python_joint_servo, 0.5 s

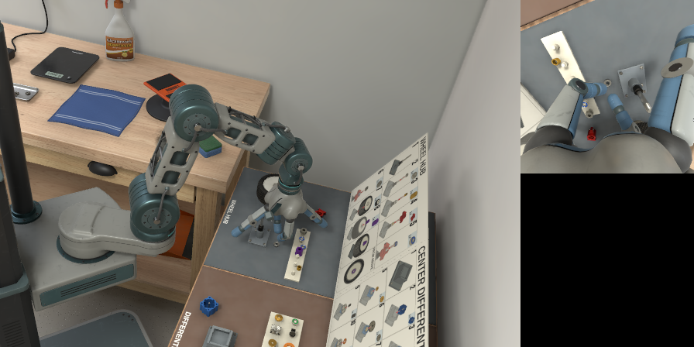R joints 35 -19 10 115 0 55 -91, 520 -187 48, 0 0 -100, 26 96 0, 9, tips 0 -14 157, 124 0 138, 0 14 157, -124 0 138. Torso joints 536. Base. Camera -200 -1043 1143, 46 63 -63, 86 -50 12
arm.servo_j([0.612, -0.334, 0.181, 2.008, -0.002, 0.952, -1.580])
arm.gripper.move(0.009)
arm.move_thumb(0.000, -0.014, 0.157)
arm.move_index(0.124, 0.000, 0.138)
arm.move_middle(0.000, 0.014, 0.157)
arm.move_ring(-0.124, 0.000, 0.138)
torso.move(0.536)
base.move(0.000, 0.000, 0.000)

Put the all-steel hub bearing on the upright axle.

arm.servo_j([0.608, -0.320, 0.234, 2.065, -0.002, 0.843, -1.508])
arm.move_thumb(0.000, -0.014, 0.158)
arm.move_index(0.125, 0.000, 0.138)
